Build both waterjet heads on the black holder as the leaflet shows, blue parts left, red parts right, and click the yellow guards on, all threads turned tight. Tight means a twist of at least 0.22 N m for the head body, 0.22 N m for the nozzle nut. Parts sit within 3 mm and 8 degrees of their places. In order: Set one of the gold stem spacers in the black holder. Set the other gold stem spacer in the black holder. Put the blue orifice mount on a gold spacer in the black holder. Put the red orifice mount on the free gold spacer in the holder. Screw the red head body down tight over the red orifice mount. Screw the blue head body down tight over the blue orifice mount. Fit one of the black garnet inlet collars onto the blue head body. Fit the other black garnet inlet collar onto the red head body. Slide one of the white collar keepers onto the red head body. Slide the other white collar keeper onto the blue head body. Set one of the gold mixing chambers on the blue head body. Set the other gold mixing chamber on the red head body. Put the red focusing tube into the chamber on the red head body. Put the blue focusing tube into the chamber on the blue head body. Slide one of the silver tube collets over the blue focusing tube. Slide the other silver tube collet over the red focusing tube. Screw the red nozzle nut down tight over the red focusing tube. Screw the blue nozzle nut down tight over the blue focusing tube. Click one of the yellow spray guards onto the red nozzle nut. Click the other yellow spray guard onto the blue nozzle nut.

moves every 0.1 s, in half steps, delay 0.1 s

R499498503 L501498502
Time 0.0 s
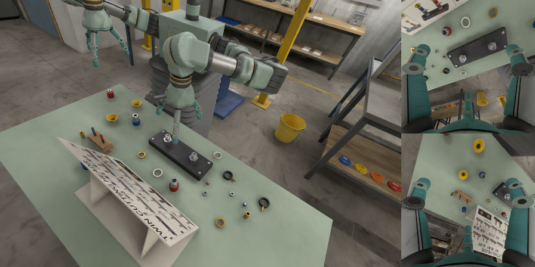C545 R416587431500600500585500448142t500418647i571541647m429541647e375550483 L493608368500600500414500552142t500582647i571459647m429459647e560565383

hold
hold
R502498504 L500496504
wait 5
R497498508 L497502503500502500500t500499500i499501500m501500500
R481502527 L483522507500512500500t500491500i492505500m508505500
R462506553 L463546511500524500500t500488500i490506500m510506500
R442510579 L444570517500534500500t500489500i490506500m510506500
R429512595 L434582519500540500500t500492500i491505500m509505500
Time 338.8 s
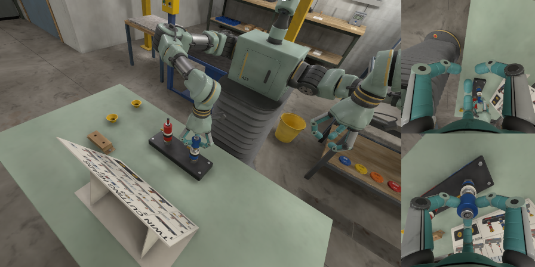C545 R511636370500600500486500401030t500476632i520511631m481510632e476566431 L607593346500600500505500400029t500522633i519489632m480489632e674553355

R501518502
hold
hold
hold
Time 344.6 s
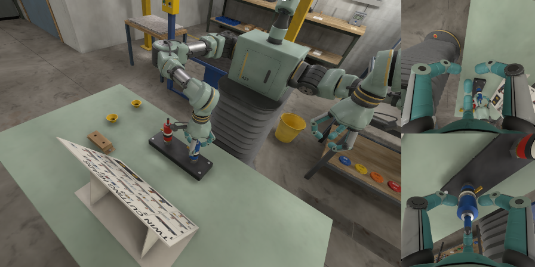C545 R511642371500600500519500598042t500471632i525514633m475514633e474580431 L607593346500600500505500400029t500522633i519489632m480489632e674554354

R499498503500372500500
R499496503500370500500
R499496503500370500500
R499498503500370500500
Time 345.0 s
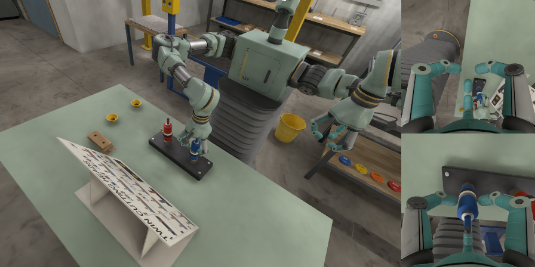C545 R511642371500600500442500581042t500471632i525514633m475514633e475575430 L607593346500600500505500400029t500522633i519489632m480489632e674554354

R500498504500372500500
R500498504500370500500
R499496503500370500500
R499498503502370499500
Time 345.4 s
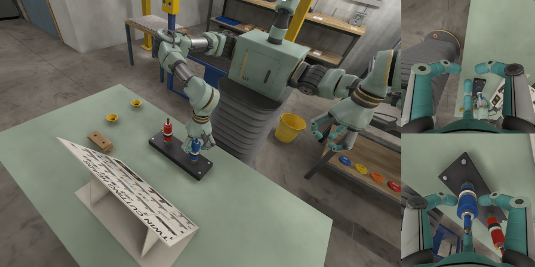C545 R511642371499600500401499513042t500471632i525514633m475514633e476570430 L607593346500600500505500400029t500522633i519489632m480489632e674554354

R499496503500372500500
R499498503500370500500e505492497
R502498503500370500500
R499498503500370500500
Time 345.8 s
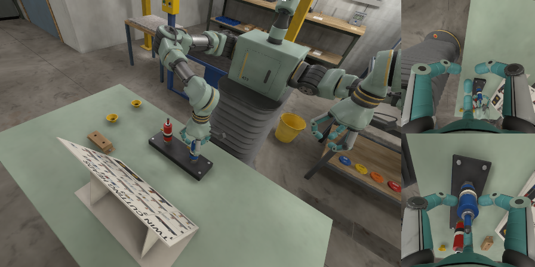C545 R511642371500600500416500446042t500471632i525514633m475514633e476567430 L607593346500600500505500400029t500522633i519489632m480489632e674554354

R499498503500370500500
R500496504500378500500
R500498504500416500500
R501496502500458500500
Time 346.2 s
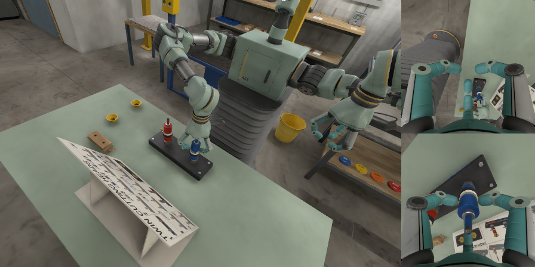C545 R511642371500600500481500402042t500471632i525514633m475514633e477565430 L607593346500600500505500400029t500522633i519489632m480489632e674554354

R499498503
hold
hold
hold
R499498503500504500500t500505501i496498500m504498500
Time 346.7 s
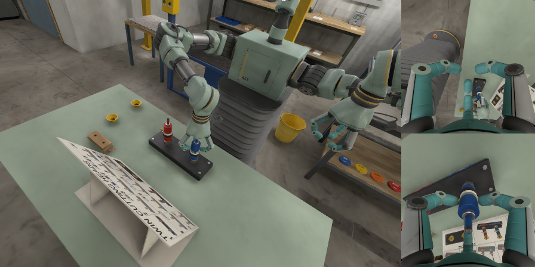C545 R511642371500600500500500400042t500471632i525514633m475514633e477564430 L607593346500600500505500400029t500522633i519489632m480489632e674554354

R501498502500506500500i495498500
R501498502500506500500t500505500i495498500m505497500
R500496504500514500500t500504500i500500499m505497500
R499496503500550500500t500498500m505497500
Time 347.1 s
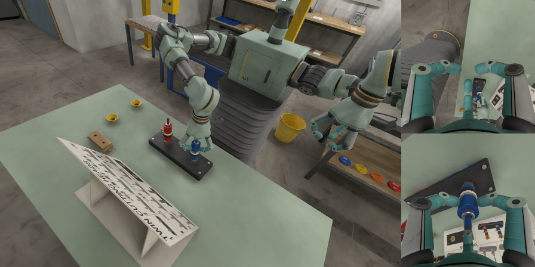C545 R511642370500600500496500400034t500476633i522513633m479512633e478565430 L607593346500600500505500400029t500522633i519489632m480489632e674554354

R499498503500592500500t500499499i498499499m501499499
R499498503500620500500t500505496i489494495m508495494
R502498503500630500500t500511493i484491491m513492490e494522501
R500498504500632500500t500512494i484491491m514491490
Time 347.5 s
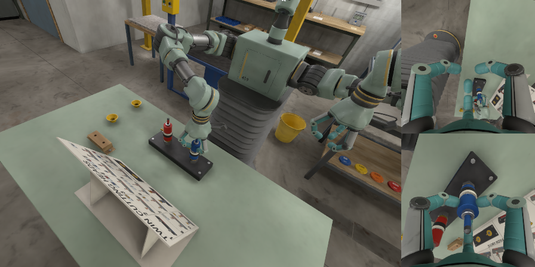C545 R511642370500600500444500417031t500475632i520511632m481511632e477566430 L607593346500600500505500400029t500522633i519489632m480489632e674554354

R500496504498632501500i485491490m515490489
R500496504498632501500t500513493i483490489m517489488
R500496504498632501500t500515492i481489487m518488486
R501496502500632500500t500516491i481488486m519487485
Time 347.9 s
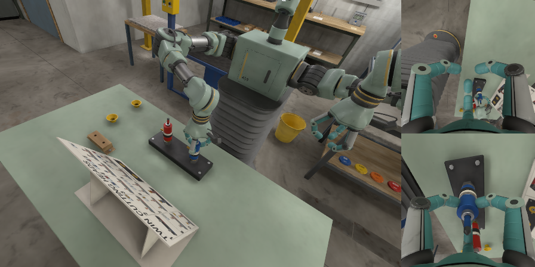C545 R511642371500600500403500475030t500476632i519511632m481511632e476569430 L607593346500600500505500400029t500522633i519489632m480489632e674554354

R501496502500632500500i481488485
R499496503498632501500m519487484
R499496503498632501500
R498496501498634501500e498530497
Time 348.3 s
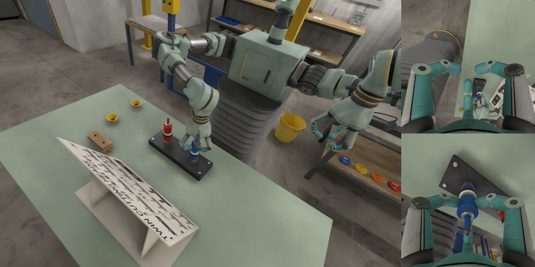C545 R511642371500600500422500563030t500476632i519511632m481511632e475572430 L607593346500600500505500400029t500522633i519489632m480489632e674554354

R498496501500634500500
R498496501500632500500
R498496501500632500500
R498496501499632503500
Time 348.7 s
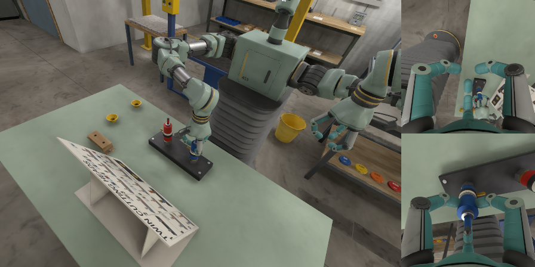C545 R512642371501600500494500600030t500476632i519512632m481511632e474577431 L607593346500600500505500400029t500522633i519489632m480489632e674554354

R497496502501632502500
R497496502500632500500
R497496502500634500500
R497496502500634500500e503534496 Le496500497
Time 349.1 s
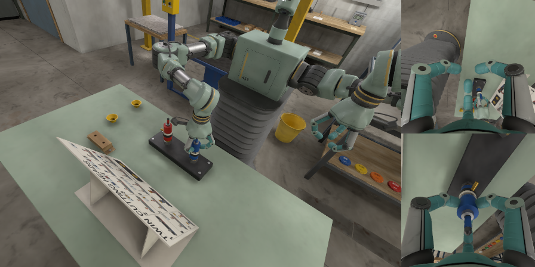C545 R512642371500600500569500572030t500476632i519512632m481511632e474581431 L607593346500600500505500400029t500522633i519489632m480489632e674554354

R497496502500632500500
R497496502500632500500i482486485m519486484
R497496502500632500500
R496496505500634500500
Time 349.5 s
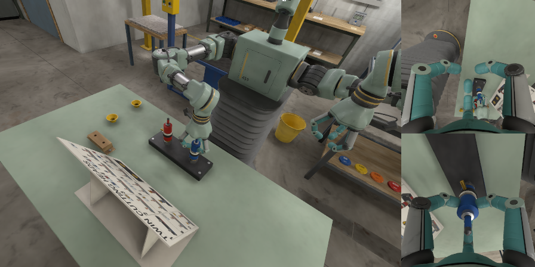C545 R512642370500600500600500498030t500476632i519512632m481511632e474587431 L607593346500600500505500400029t500522633i519489632m480489632e674554354

R496496505500634500500
R496496505500632500500
R496496505500632500500e512540493
R496496505500632500500
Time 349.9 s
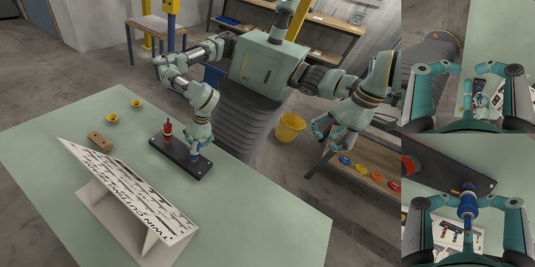C545 R511642370500600500566500425030t500476632i519512632m481511632e475593430 L607593346500600501505501400029t500522633i519489632m480489632e674554354

R497496504499626498500
R498496505499588498500
hold
R498496505m518485484
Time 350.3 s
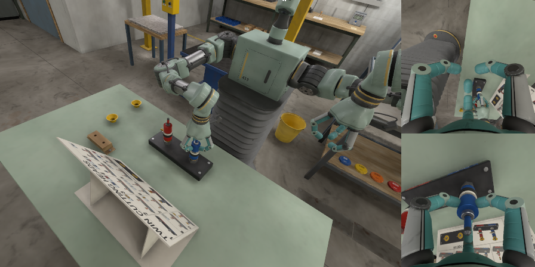C545 R511642370500600500508500400030t500476632i519511632m481511632e476600430 L607593346500600500505500400029t500522633i519489632m480489632e674554354

hold
hold
R498496505500498500500t500508495i490492493m510492493
R498496505500494500500t500501500i499500500m501500500
Rt500498500i501501500m499501500
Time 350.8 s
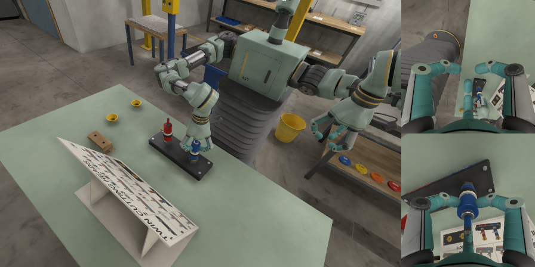C545 R511642370500600500502500400030t500476632i519511632m481511632e477600430 L607593346500600501505501400029t500522633i519489632m480489632e674554354

R498496505500484500500t500497500i502501500m498501500
R500498504500448500500t500496500i503501500m497501500
R499498503500406500500t500496500i504501500m495502500
R501498502500378500500t500498500i504501500
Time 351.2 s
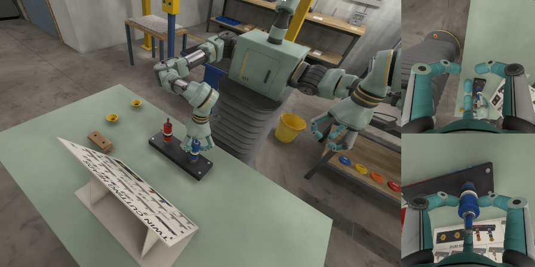C545 R511642371500600500522500402037t500472633i522514633m479513633e476599430 L607593346500600500505500400029t500522633i519489632m480489632e674554354

R499498503500370500500
R500498504500368500500i501500500
R499498503500368500500
R499496503500368500500
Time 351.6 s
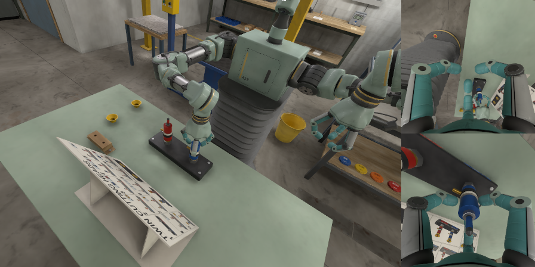C545 R511642371500600500580501440042t500471632i526515633m475515633e475592430 L607593346500600500505500400029t500522633i519489632m480489632e674554354

R499496503500368500500
R500496504499368498500
R502498503500368500500e500478500
R500498504500368500500
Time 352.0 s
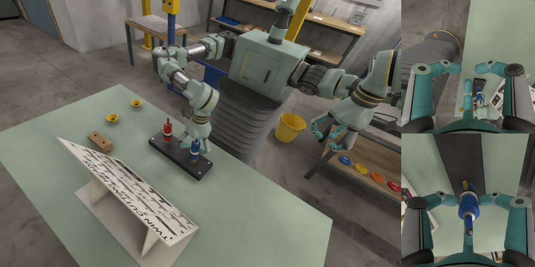C545 R511642371500600500596500529042t500471632i526514633m475515633e474585430 L607593346500600500505500400029t500522633i519489632m480489632e674554354

R501498502500368500500
R499496503500368500500
R499496503500368500500
R500498504500368500500
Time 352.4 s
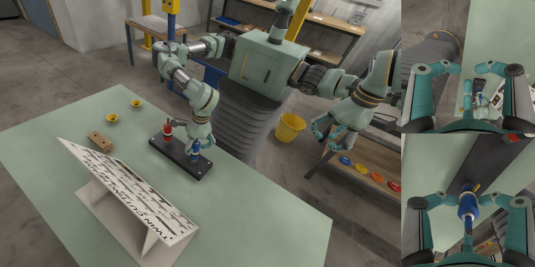C545 R511642371500600500553500585042t500471632i526514633m475515633e474581430 L607593346500600500505500400029t500522633i519489632m480489632e674554354

R500498504500368500500
R499498503500368500500
R499496503500368500500
R499496503500368500500
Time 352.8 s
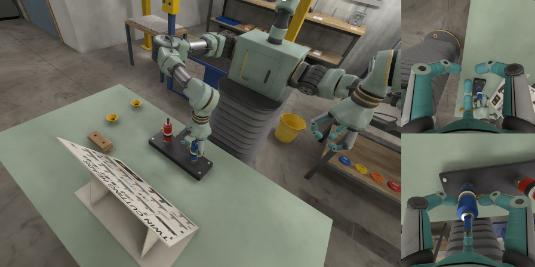C545 R511642371500600500463500593042t500471632i526514633m475515633e475575430 L607593346500600500505500400029t500522633i519489632m480489632e674554354

R499496503500368500500e505486497
R499498503500368500500
R500498504500368500500
R499498503500368500500
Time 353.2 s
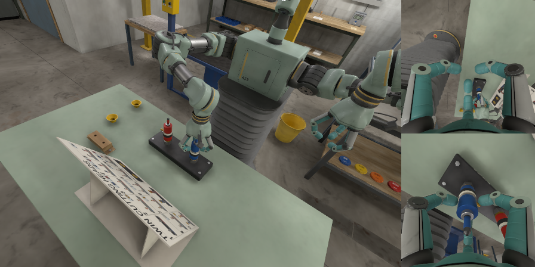C545 R511642371500600500407500536042t500471632i526514633m475515633e475572430 L607593346500600500505500400029t500522633i519489632m480489632e674554354

R500498504502368499500
R501496502500368500500
R501498502500368500500
R501498502500366500500
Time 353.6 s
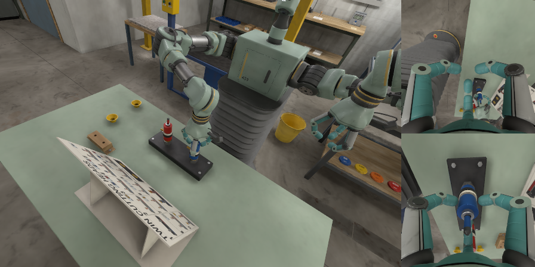C545 R511642371500600500406500465042t500471632i526514633m475515633e476568430 L607593346500600500505500400029t500522633i519489632m480489632e674554354

R499498503500366500500
R500496504500368500500
R500496504500376500500
R500496504500414500500
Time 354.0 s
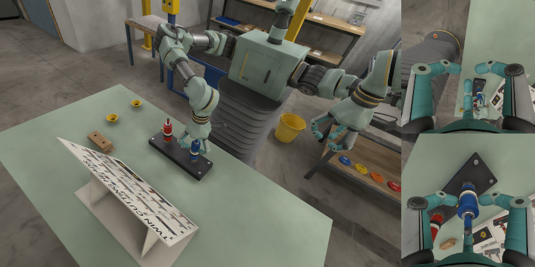C545 R511642371500600500473500404042t500471632i526514633m475515633e477565430 L607593346500600500505500400029t500522633i519489632m480489632e674554354

R499498503
R499498503500488500500
R499498503
hold
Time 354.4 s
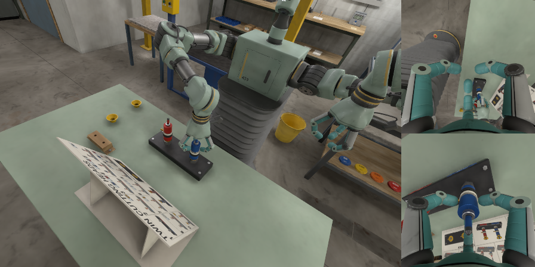C545 R511642371500600500501500400042t500471632i526514633m475515633e478564430 L607593346500600500505500400029t500522633i519489632m480489632e674554354

Rt500505500i496498500m504497500
R499498503500504500500t500506500i495498500m505497500
Ri495498500
R499498503500506500500t500503500i495497500m505497500
R499498503500514500500t500498500i500500499m505497500
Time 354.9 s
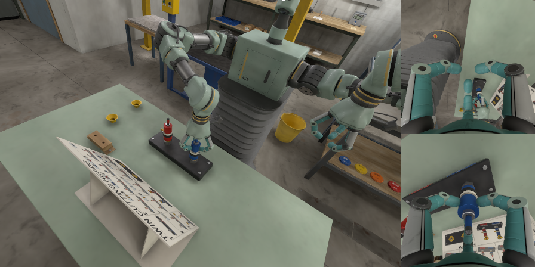C545 R511642371500600500499500400034t500476633i522513633m479512633e478564430 L607593346500600500505500400029t500522633i519489632m480489632e674554354

R499498503500550500500t500504497i492495495m508495495
R500498504500592500500t500511493i484491488m515491488e496520497
R500498504500620500500t500512493i482491488m515490487
R500496504498630501500t500510495i484493491m514492490
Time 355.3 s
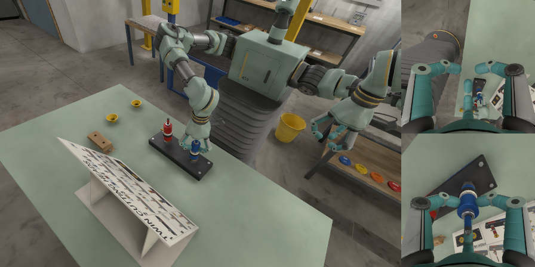C545 R511643370500600500472500404030t500476632i521511632m481511632e477565430 L607593346500600500505500400029t500522633i519489632m480489632e674554354

R502496503498632501500i483492490m514491490
R501496502498632501500t500512493i481491488m516490488
R501496502500632500500t500514492i479490486m518489486
R499496503500632500500i479489485m520488484
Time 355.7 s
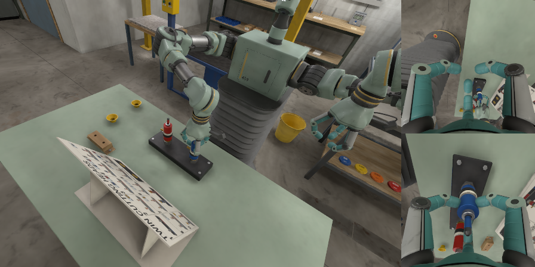C545 R511643371500600500416500446030t500477632i521511632m481511632e476568430 L607593346500600500505500400029t500522633i519489632m480489632e674554354

R499496503498632501500t500513493i481490487m518489487
R498496501498630501500t500514492i480490486m519489485
R498496501498630501500t500515491i479489485m520488484
R498496501498632501500
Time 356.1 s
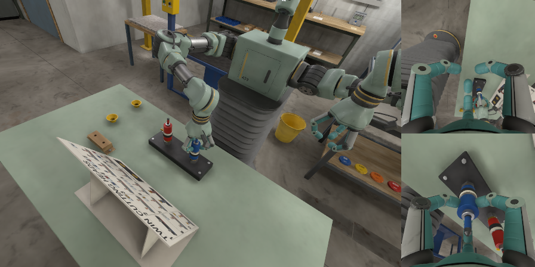C545 R511643371500600500406500534030t500477632i520511632m481511632e475571430 L607593346500600500505500400029t500522633i519489632m480489632e674554354

R498496501500632500500
R498496501500632500500e500526496
R497496502500632500500
R497496502500632500500
